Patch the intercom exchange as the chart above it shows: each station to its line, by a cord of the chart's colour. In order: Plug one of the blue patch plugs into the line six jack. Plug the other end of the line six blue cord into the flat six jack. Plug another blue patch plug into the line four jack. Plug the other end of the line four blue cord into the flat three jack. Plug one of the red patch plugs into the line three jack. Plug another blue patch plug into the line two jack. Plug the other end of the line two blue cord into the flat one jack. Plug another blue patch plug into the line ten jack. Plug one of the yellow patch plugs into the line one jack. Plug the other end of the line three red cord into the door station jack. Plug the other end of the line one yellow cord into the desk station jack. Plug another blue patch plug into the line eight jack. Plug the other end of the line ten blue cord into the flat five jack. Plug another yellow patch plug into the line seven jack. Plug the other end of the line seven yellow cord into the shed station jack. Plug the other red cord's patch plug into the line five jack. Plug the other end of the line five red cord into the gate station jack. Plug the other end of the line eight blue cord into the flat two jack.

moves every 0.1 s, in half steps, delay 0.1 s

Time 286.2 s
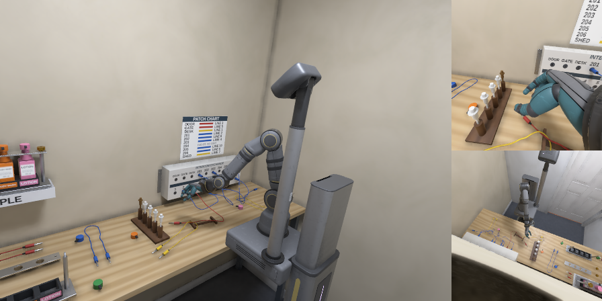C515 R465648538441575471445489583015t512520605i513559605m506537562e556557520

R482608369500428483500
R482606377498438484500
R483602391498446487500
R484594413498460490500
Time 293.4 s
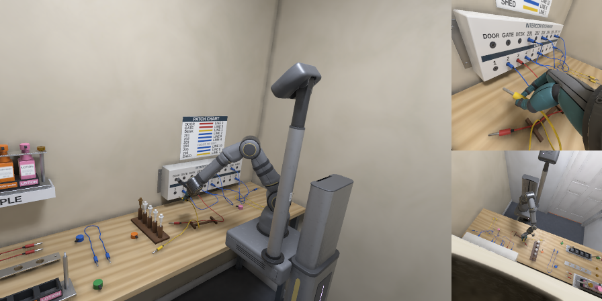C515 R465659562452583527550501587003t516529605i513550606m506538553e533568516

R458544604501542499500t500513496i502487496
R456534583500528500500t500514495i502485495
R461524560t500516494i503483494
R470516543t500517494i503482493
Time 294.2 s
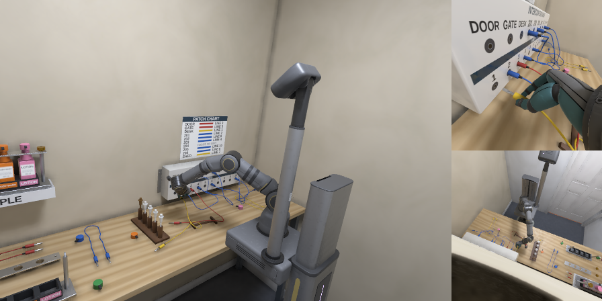C515 R455669585463584540573500568002t515529605i513550606m506538553e518589526

Ri501491497
Rm500500501
R500498503
R496496510501494501500
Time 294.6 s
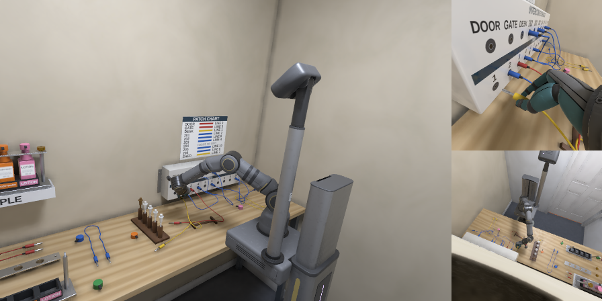C515 R455669585462583540573500568003t514528604i513550606m506538553e518589527

R492494517501488501500
R489494520
R488496519
R486498517
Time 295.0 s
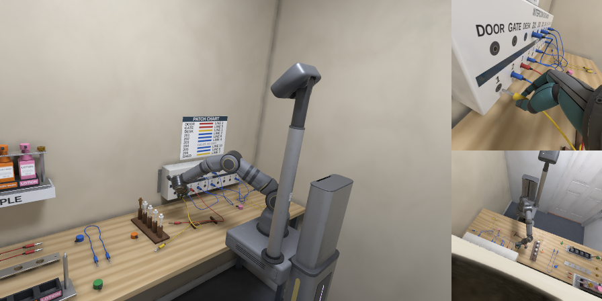C515 R454668587460583539570500571003t514528604i513550606m506538553e518589527

R488500516
R489498514
R490498513
R493498510
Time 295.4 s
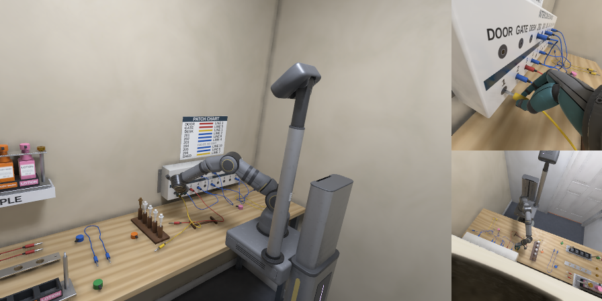C515 R452668589460583539569500572003t514528604i513550606m506538553e518591528

R494500509
R496498507
R496498507
R493498507t500510497i502490497
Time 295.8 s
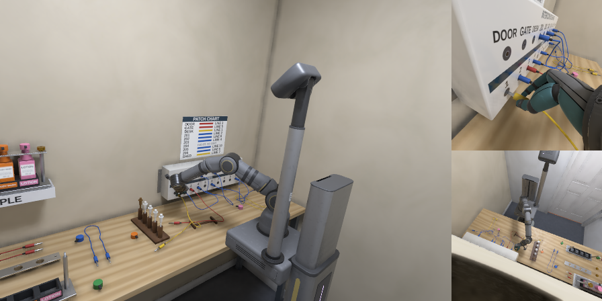C515 R451668590460583539569500572003t514528604i513550606m506538553e517592529

R493500507t500512496i502488496
R493500507t501513496i502487495
R494500509t501515495i502485494m500500499
Rt502516495i503484494
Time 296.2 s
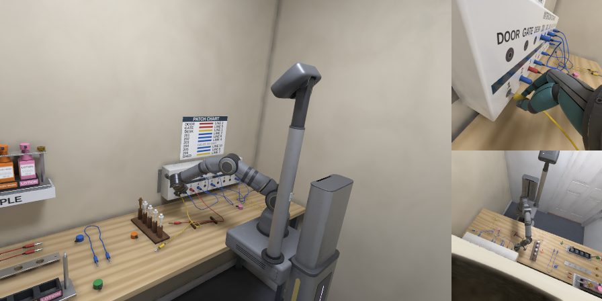C515 R450668591460583539569500572003t513529604i513550606m506538553e517593530

Rt502518493i503482493
hold
hold
Rt501509497i502491497
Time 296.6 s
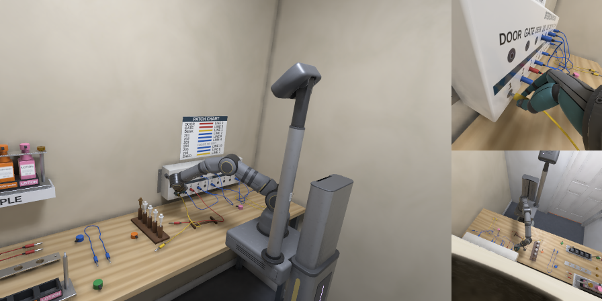C515 R449668592460583539569500572002t513529604i513550606m506538553e517594530

Rt500499500i500499500
Rt500499500i500501500
Rt500498500i500501500
Ri500502500
Rt501498500i500502500
Rt500493500i499508499m500499504
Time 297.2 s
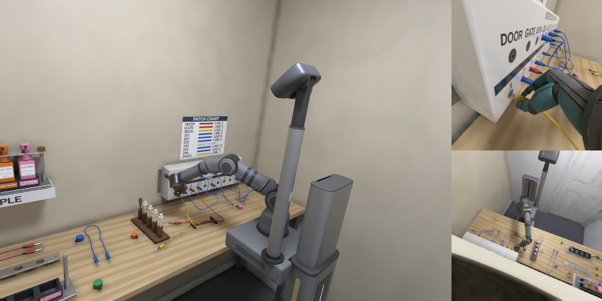C515 R449668592460583539569500572006t513527604i513552606m506538552e517594530

Ri500506499
Rm500499506
Rm499500505
Rm499500505
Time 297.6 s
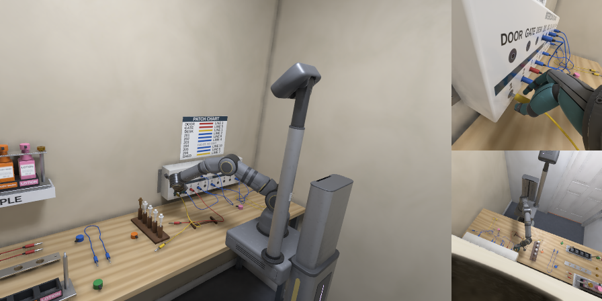C515 R449668592460583539569500572015t513520604i513558605m506537557e517594530

Rm500500503
R506500494504502504500m500500502
R514504486512504511500e499484469
R521506478519506518500
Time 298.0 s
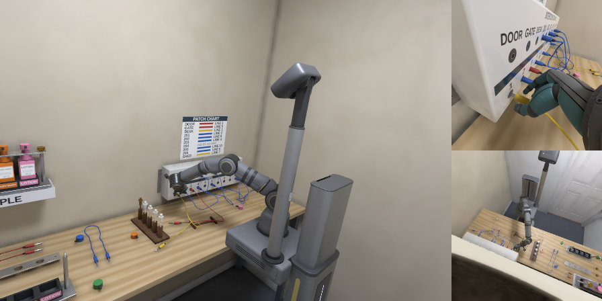C515 R449668592460583539569500572015t513520604i513559605m505536562e517593530

R526508476523508522500
R522506480519508521500
R515504487513506515500
hold
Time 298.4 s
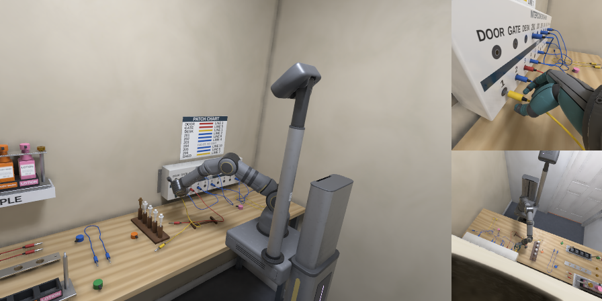C515 R452669589453574549572500570015t513520604i513559605m505536562e516591523

hold
hold
hold
hold
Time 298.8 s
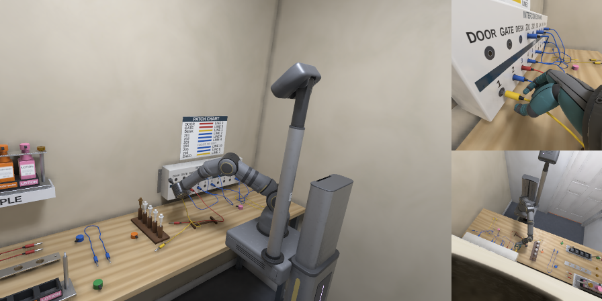C515 R453669588451571551573500569015t513520604i513559605m505536562e516590522

hold
hold
R501500501
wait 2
R501500501t500505500i500496500
hold
Rt500505500i500496500
Rt500504500i500495500
Rt500504500
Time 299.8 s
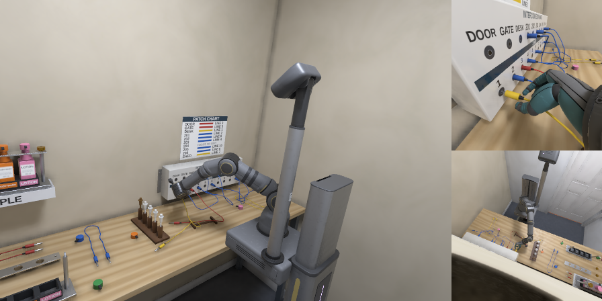C515 R453669588451571551573500569009t513524604i513555605m505536562e516590522

Rt500504500i500495500
Rt500504500i500495500
Rt500504500i501495500
Rt500504500i501495500
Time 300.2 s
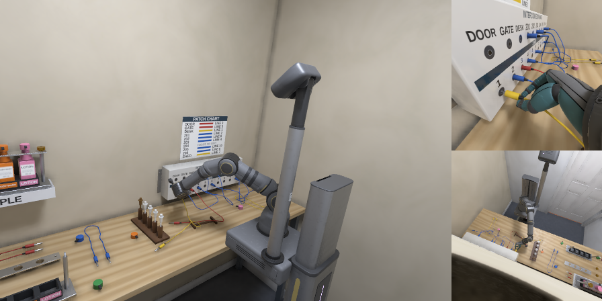C515 R453669588451571551573500569002t513529604i513550606m505537562e516591522

Rt500504500i501495500
Rt500502499i500497499
Rt501508497i501491496m500500499
Rt501514495i502486494m500500497
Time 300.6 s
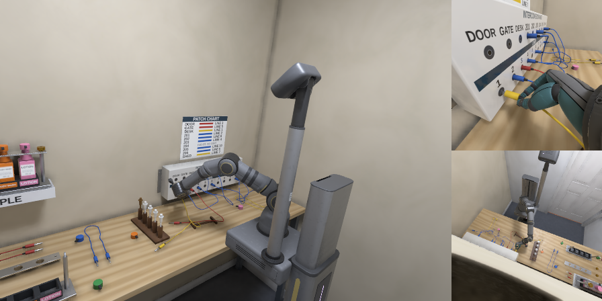C515 R453669588451571551573500568000t513531605i514547606m505537562e516590522

Rt501517494i503483493
R499498504m500500497
R494498509m500500497
R489498514t501513495i502486494
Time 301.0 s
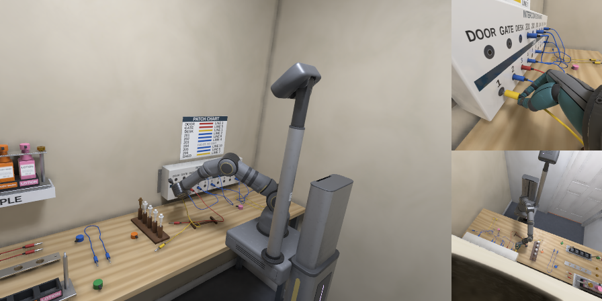C515 R453669588451571551573500568000t513533604i514545605m505537559e516591522

R483496520t502514494i502485493m500500497
R479496524t503516493i502483492
R476496527m500500498
R478496526m500500498
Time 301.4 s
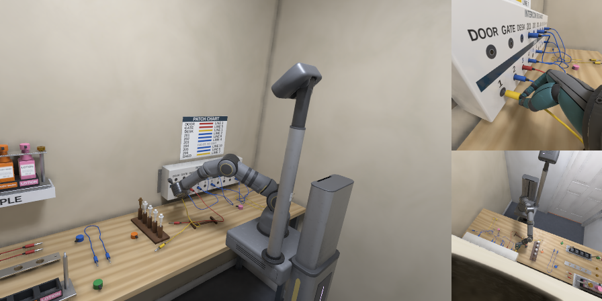C515 R452670589452571551573500568000t511534604i514544605m505537556e515592523

R482496522
hold
Rm500501499
hold
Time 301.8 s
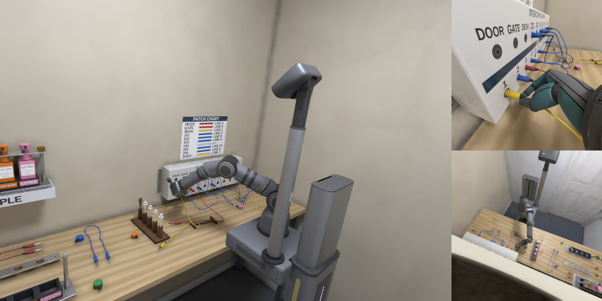C515 R450670591452571551573500568000t510535603i514544605m505537554e515594524

hold
R497494506t504512495i503486494
R504494499t503502499i501497498m500499504
R507494496t502490501i499510500m500498505
R507492496t502486501i499514500m500499505
R510486493t502486501i499514501
